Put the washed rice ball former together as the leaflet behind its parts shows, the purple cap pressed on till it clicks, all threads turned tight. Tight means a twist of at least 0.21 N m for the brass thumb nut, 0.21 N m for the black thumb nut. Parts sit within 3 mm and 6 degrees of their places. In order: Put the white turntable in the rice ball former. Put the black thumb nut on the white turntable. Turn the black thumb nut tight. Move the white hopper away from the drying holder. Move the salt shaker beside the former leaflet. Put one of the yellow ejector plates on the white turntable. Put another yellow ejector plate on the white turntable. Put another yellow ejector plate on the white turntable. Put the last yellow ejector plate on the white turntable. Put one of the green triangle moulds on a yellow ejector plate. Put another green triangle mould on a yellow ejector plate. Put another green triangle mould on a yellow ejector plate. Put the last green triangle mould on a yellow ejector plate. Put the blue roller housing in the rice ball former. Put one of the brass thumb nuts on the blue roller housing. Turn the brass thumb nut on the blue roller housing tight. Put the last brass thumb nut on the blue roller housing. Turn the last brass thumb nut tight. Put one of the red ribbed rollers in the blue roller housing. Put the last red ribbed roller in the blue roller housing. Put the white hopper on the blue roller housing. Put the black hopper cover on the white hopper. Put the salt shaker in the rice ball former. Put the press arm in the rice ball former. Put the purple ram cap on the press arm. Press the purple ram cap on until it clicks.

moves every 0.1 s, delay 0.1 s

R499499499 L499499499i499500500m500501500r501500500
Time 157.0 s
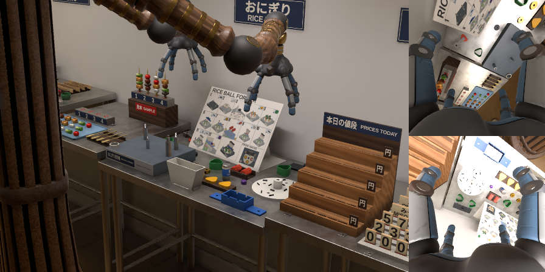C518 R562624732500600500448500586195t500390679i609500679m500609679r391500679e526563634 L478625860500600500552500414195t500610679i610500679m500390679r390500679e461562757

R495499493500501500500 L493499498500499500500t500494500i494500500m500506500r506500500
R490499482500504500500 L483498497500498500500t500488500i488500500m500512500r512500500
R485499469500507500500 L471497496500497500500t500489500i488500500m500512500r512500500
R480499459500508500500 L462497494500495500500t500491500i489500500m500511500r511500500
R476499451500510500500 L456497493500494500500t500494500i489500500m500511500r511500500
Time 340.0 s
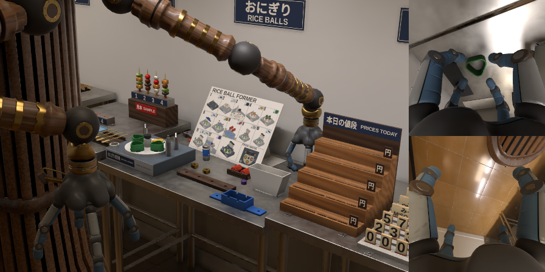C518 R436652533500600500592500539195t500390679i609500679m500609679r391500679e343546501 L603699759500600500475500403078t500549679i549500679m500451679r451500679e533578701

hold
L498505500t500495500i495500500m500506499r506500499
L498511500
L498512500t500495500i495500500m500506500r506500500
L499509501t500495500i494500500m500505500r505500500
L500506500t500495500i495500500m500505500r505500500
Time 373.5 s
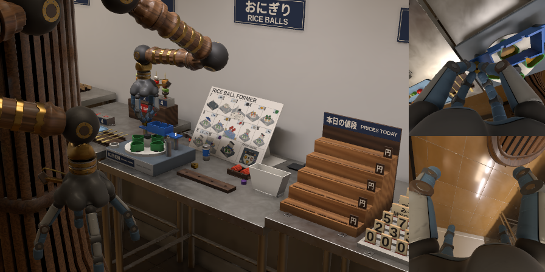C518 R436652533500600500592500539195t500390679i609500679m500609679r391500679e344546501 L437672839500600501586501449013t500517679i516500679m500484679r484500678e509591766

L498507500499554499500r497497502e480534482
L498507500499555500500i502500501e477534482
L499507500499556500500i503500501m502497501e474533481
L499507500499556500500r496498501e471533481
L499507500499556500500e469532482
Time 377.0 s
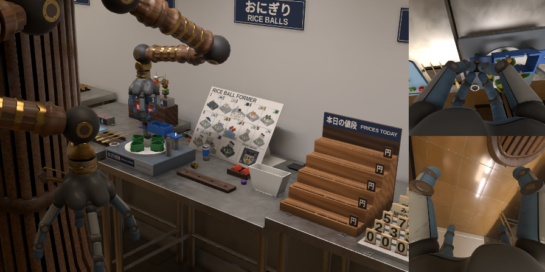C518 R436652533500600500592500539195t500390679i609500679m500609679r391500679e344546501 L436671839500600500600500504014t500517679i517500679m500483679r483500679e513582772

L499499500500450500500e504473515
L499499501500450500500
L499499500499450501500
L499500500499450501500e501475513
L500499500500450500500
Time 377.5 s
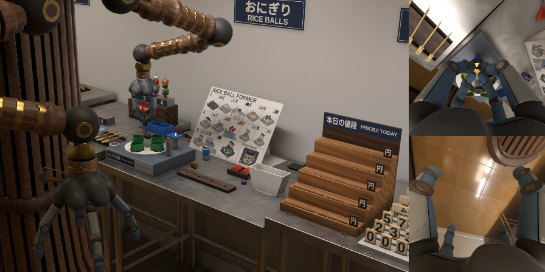C518 R436652533500600500592500539195t500390679i609500679m500609679r391500679e344546501 L436671839500600500553500585014t500517679i517500679m500483679r483500679e514568780

L499500500500451500500e498477513
L499502500500452500500
L499503500500456500500
L499505500500490500500e499498502
L499506500500529501500r500501500e501514493
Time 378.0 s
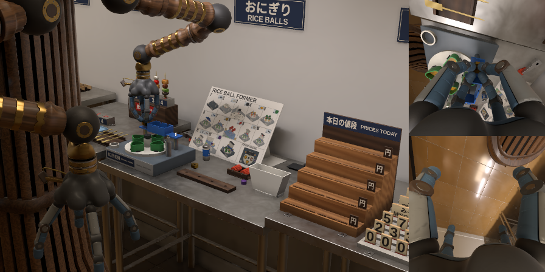C518 R436652533500600500592500539195t500390679i609500679m500609679r391500679e344546501 L436672839501600500471500596014t500517679i517500679m500483679r483500679e513556787

L499507500500547501500m500501499e502525487
L498506500500552500500e502528485
L498506500500552500500i498501499e501529485
L498506500500552501500r498499502e500529484
L498506500500552501500e499529483
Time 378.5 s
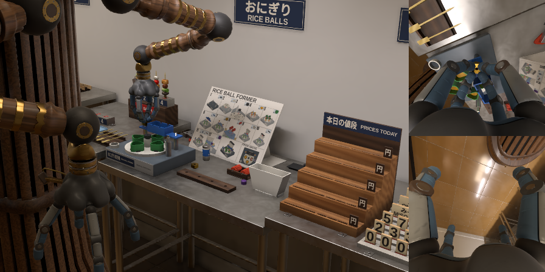C518 R436652533500600500592500539195t500390679i609500679m500609679r391500679e344546501 L437672839501600500539500592014t500517679i518500680m500482679r484501678e514566781

L498506500500552500500e497530483
L499506500500552500500i497500498r497498502e496531483
L499506501500552500500e495532482
L499506501500552500500e493532481
L499506501500552500500r496497503e491532481
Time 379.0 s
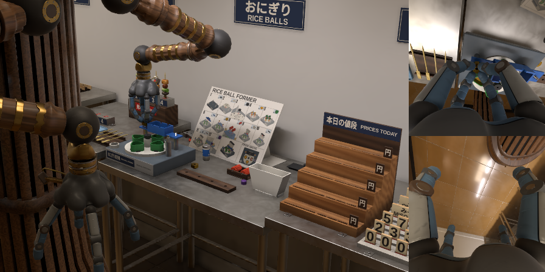C518 R436652533500600500592500539195t500390679i609500679m500609679r391500679e344546501 L436672839500600499598500519014t500517679i519500679m500483679r485501678e513580773

L499506500501553500500i496500498e489532481
L499506500501554499500r495497503
L499506501500554499500i495500498
L499506501500554500500i494501498r494497504e481534481
L499506500500555499500r493497504e479532481
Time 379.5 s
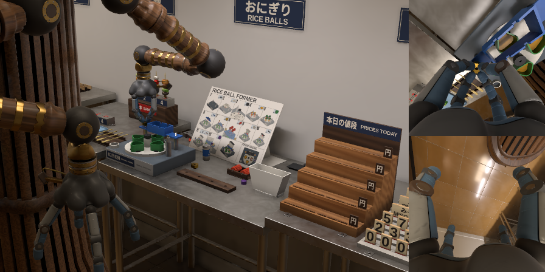C518 R436652533500600500592500539195t500390679i609500679m500609679r391500679e344546501 L436672839500600500569500428014t500517679i519500679m500482679r485501678e506597763

L499506500500556499500e475533481
L499506500500557499500i494501497r493497504e472533481
L499506500499557500500e470533482
L499506500499558500500i493501497r492497504e467531483
L499506500499559499500e464530483
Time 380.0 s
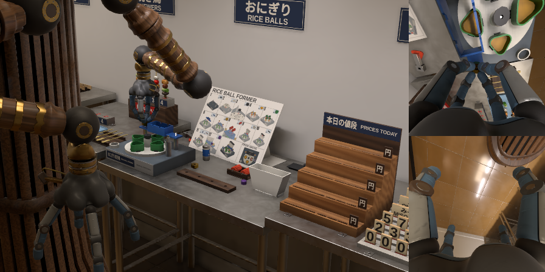C518 R436652533500600500592500539195t500390679i609500679m500609679r391500679e344546501 L436672839499600500471500404015t500517679i518499680m500482679r485500678e493614753

L499507500499559499500m500502499e461527484
L499507500499559499500i493502496m500503499r492498504e461525486
L499507500499559499500e462521488
L499506500499557499500r491498504e465518490
L499503500499540499500m500504499r491498505e476511495
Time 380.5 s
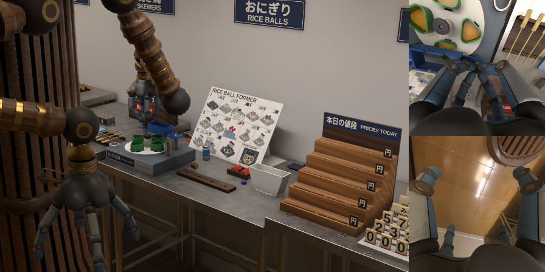C518 R436652533500600500592500539195t500390679i609500679m500609679r391500679e344546501 L436672839499600500401499483015t500517679i517500679m500482679r484499678e473628746

L499498500
L500496501499488499500m501504498r492499504
L500498501500462500500i503499501r498500501e524488507
L500500500500448500500i505499503m501499500r505502497
L501500500500443500500m500498501r507502497e536480510
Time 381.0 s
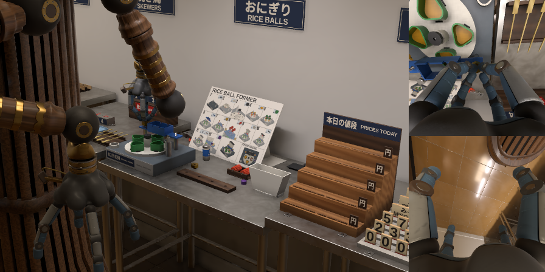C518 R436652533500600500592500539195t500390679i609500679m500609679r391500679e344546501 L436671839500600500401500489012t500517679i512501676m500485678r476498683e472628746

L500499500499442500500r505502497
L500499500499443500500r503501498e536473514
L499500500499458501500
L500500500499482501500
hold
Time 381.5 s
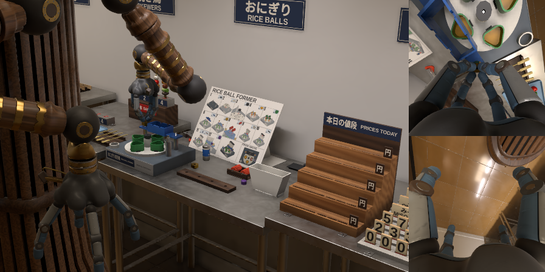C518 R436652533500600500592500539195t500390679i609500679m500609679r391500679e344546501 L437671839501600500457500410013t500517679i516500679m500484679r483500679e491616752

L499500501
L499500501500500500500
L499500500500485500500
L499500500500463500500e522480511
L499500501500449500500
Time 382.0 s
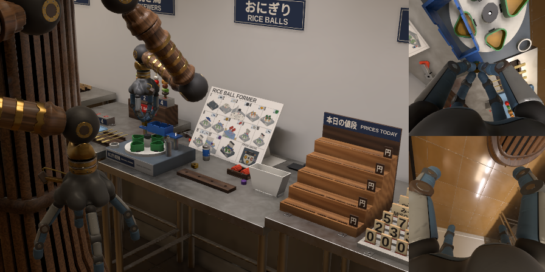C518 R436652533500600500592500539195t500390679i609500679m500609679r391500679e344546501 L436671839500600500469500405013t500517679i516500679m500484679r483500678e492615753

L499500501500445501500
L499500500500445501500e524468516
L499500500500447500500
L499499500500448500500
L499499500499448501500e516468517
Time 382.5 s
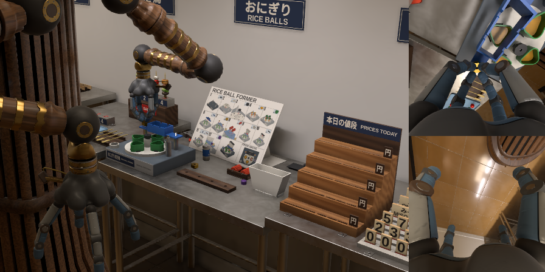C518 R436652533500600500592500539195t500390679i609500679m500609679r391500679e344546501 L436671839501600500565500424013t500517679i516500679m500484679r483500679e506598763

L500499500499448501500
L500500500500448500500
L499500500500449500500e509471516
L499499501500450501500
L499499501500450501500
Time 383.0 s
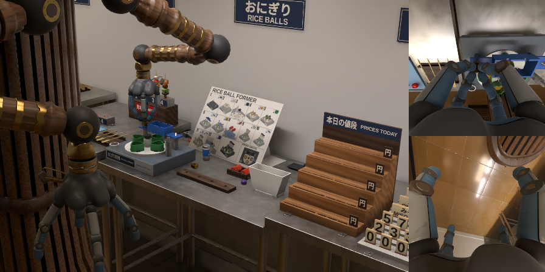C518 R436652533500600500592500539195t500390679i609500679m500609679r391500679e344546501 L436671839501600500599499514013t500517679i516500679m500484679r483500679e512581772

L499500500500450500500e504473515
L499499500500450500500
L499499500500450501500
L499500499500450501500e500476513
L499500500500450500500
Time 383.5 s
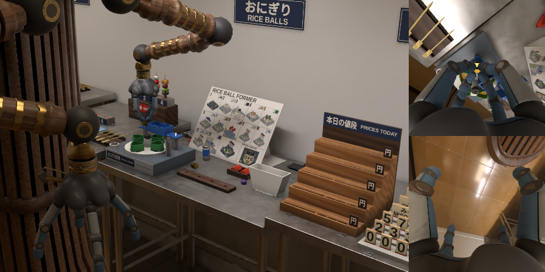C518 R436652533500600500592500539195t500390679i609500679m500609679r391500679e344546501 L436671839500600500544500590013t500517679i516500679m500484679r483500679e514567780

L499500500500451500500
L499502500500452500500e497480512
L499504500500471500500
L499505501500511500500
L500507500499541500500i501500500
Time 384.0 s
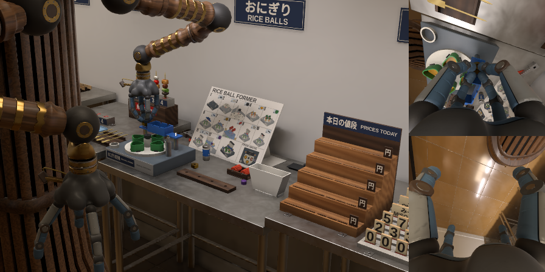C518 R436652533500600500592500539195t500390679i609500679m500609679r391500679e344546501 L436672839500600500463500593013t500517679i516500679m500484679r483500679e513556787

L500507500500551500500e502526486
L500507500500552500500i502500501m502498501e501526486
L500507501500552500500r499498501e500528484
L499507500500552499500m502497501e498530484
L499507500500552499500i502500501r499497501e497530484
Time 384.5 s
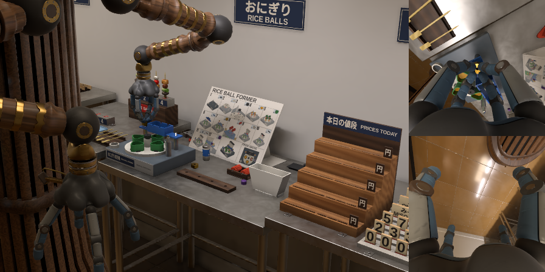C518 R436652533500600500592500539195t500390679i609500679m500609679r391500679e344546501 L436672839499600500548500588012t500517679i516500678m499485678r484501678e514568780

L500507500500552500500e496530483
L499507500500552500500m502497502r498497502e494531483
L499507500499553499500i502501502m502497502r498497502e492533483
L499507500499554499500e490533482
L499507500500554499500i502501502m501496502r497496502e488533481
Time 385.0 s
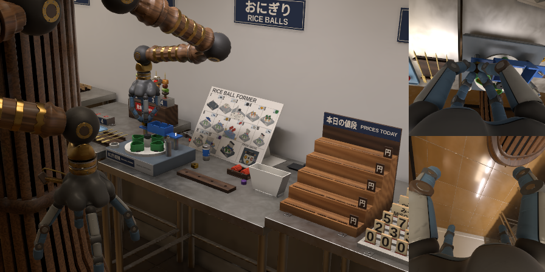C518 R436652533500600500592500539195t500390679i609500679m500609679r391500679e344546501 L436672839499600500600501509013t500517679i517500678m500484678r485501678e512583771

L499507499500554499500e486534481
L499507499499554500500r496496502e484534481
L499507500499554500500m501496502e481534481
L498507500499555500500e478534482
L498507500499556500500i503502502r495498502e475534481
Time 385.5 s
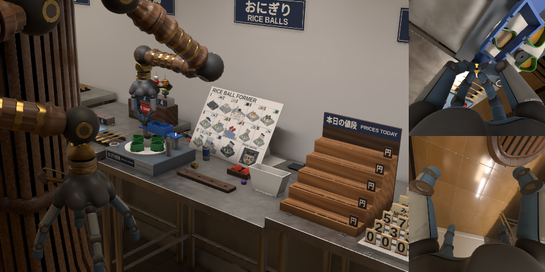C518 R436652533500600500592500539195t500390679i609500679m500609679r391500679e344546501 L437672839500600501560501420013t500517679i517499679m500483679r484499678e505600761

L499507500499556500500e472534481
L499507500499557500500e469533482
L498507500499558500500e467531482
L498507500499558500500r496499502e464530483
L498507500499559500500m500499500r496500502e461529483
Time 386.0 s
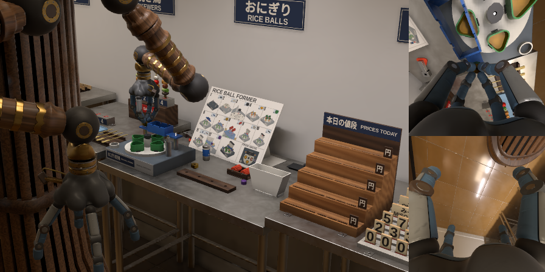C518 R436652533500600500592500539195t500390679i609500679m500609679r391500679e344546501 L437672839500600500459500409015t500517679i516499679m501482680r483498679e490617752

L498507500500560500500m499502499e461526484
L499507500500559500500i504503502e461522486
L499507500500558500500m499502499r496501502e463519488
L499506500500548500500i504504502
L499500500500526500500
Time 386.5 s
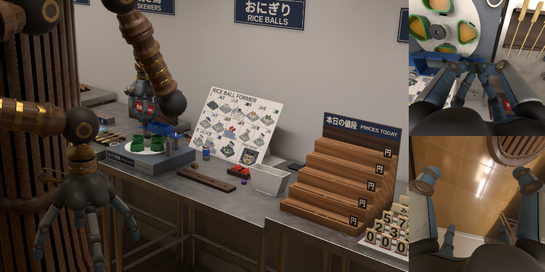C518 R436652533500600500592500539195t500390679i609500679m500609679r391500679e344546501 L437673839500600500400500496015t500517679i516499679m500482679r483499679e470629745

L499497500499500499500r495501503
L500497501500471499500i500499500r498501501
L500499501500452500500i498498499r502501499e530486507
L500500500500445500500r504500498
L500500499499450500500i498499499
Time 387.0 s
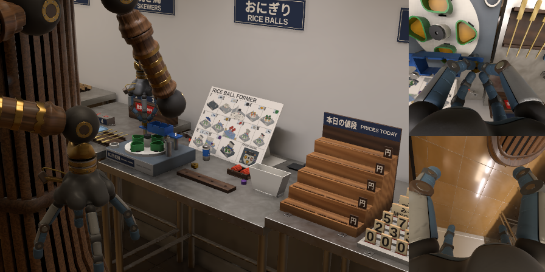C518 R436652533500600500592500539195t500390679i609500679m500609679r391500679e344546501 L436672839501600500403501477014t500517679i519501680m500482679r480500681e474628746

L500500499499472501500r502500499e519488506
L500500501500492501500
hold
hold
L499500500500476500500
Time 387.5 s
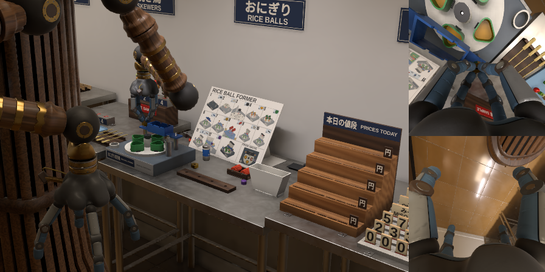C518 R436652533500600500592500539195t500390679i609500679m500609679r391500679e344546501 L437672839500600500424500435014t500517679i517500679m500482679r483500679e482623749

L499500500500451500500e530477513
L500500501499444500500
L500500501499444500500
L499500500500445501500e529469517
L498499500500445501500
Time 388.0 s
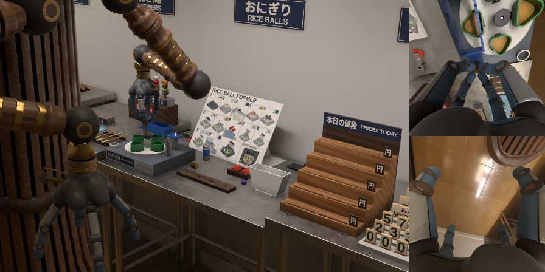C518 R436652533500600500592500539195t500390679i609500679m500609679r391500679e344546501 L437672839501600500494500400014t500517679i517500679m500482679r483500679e495612755

L499499500500446500500
L499500500500447500500e520469517
L499500500499447501500
L499499500499448501500
L499499500500448500500e513470516
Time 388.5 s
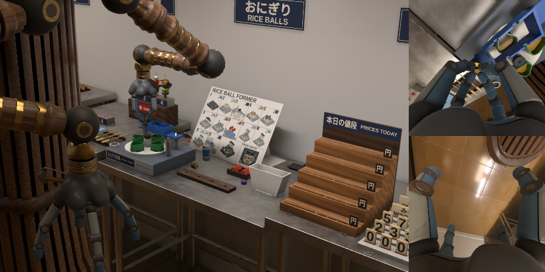C518 R436652533500600500592500539195t500390679i609500679m500609679r391500679e344546501 L436672839500600500584499445014t500517679i517500679m500482679r483500679e508594765

L499500500500449500500
L499500501500450501500e509471515
L500499501500450501500
L500499500500450500500
L499500499500450500500e504473515
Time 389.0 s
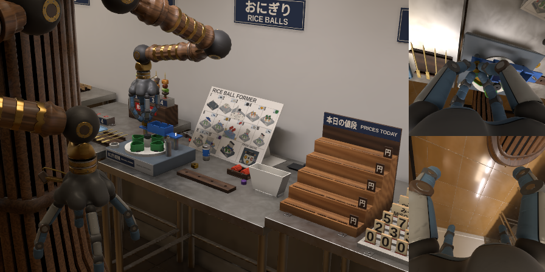C518 R436652533500600500592500539195t500390679i609500679m500609679r391500679e344546501 L437672839500600500592500540014t500517679i517500679m500482679r483500679e513578774

L499499500500450500500
L499499500500450500500
L499499500499450501500
L499500500499450501500e499476513
L499502500500451500500
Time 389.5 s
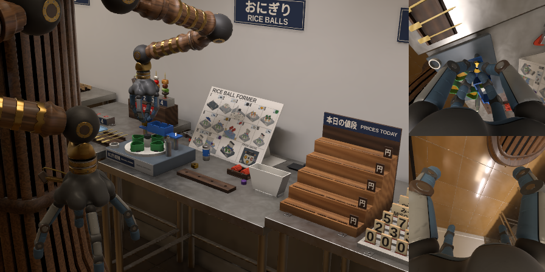C518 R436652533500600500592500539195t500390679i609500679m500609679r391500679e344546501 L436672839500600500519500598014t500517679i517500679m500482679r483500679e514564782

L499503500500455500500
L499504500500486500500e498496504
L499506500500526500500e501513494
L499507500500547501500e502525487
L499506500500551501500m500501500e502528484
